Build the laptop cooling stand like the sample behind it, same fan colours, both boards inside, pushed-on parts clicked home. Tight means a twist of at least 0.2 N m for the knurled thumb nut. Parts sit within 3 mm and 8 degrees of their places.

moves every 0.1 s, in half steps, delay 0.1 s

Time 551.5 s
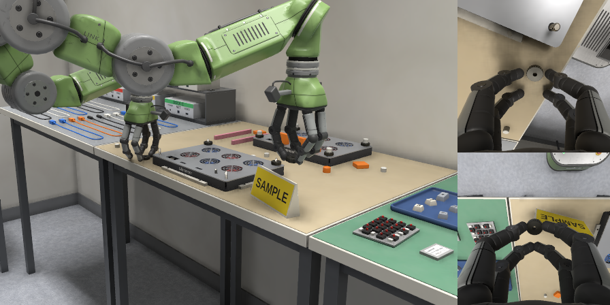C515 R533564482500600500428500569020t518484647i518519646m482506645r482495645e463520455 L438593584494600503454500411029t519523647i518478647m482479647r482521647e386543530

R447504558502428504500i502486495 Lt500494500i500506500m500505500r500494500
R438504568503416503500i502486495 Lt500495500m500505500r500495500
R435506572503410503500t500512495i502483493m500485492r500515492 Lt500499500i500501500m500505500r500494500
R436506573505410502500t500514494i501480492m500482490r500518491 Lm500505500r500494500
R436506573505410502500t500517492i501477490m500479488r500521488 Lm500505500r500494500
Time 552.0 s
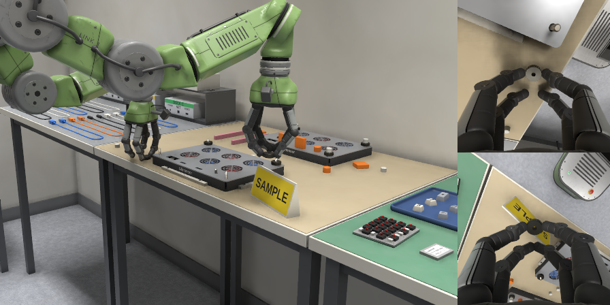C515 R518566499498600501400498506019t518484646i518519646m482505645r482495645e457523457 L438593584495600503454500411023t519518647i518479647m482486647r482513647e386543530

R433504572505410502500t500519491i501474488m500476486r500523486 Lm500505500r500494500
R433504572505410502500t500520491i501471487m500474484r500526484 Lm500506500r500494500
R435504572507412501500t500521490i501470485m500472482r500527483 Lm500506500
R437504571507414501500i501470486m500473483 Lt500495498i500507498m500505497r500494497
R450512556505428502500i501470486 Lt500487495i500519493m500516491r500483490
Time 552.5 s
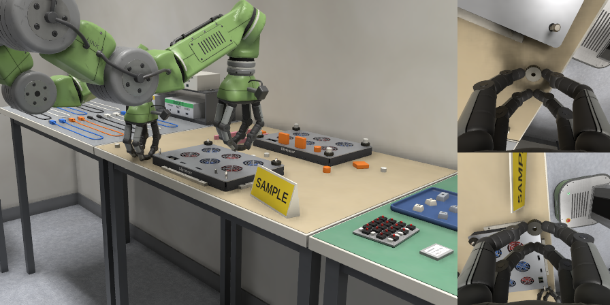C515 R501567518496600502427498431018t518485646i518519645m482505645r482495645e454526462 L438593584495600503454500411023t519519647i518479647m482493647r482506647e386543530

R467522534505452502500 Lt500479491i500530486m500526483r500472482
R485524515504474500500 Lt500478490i500533484m500529481r500471481
Rt501518492i501474488m500476486r500524486 Lt500478490i500531485
Rt501511495i501483493m500485492r500515492 L497490499m500528482
Rt500509497i501487496m500489495r500511495 L497468499
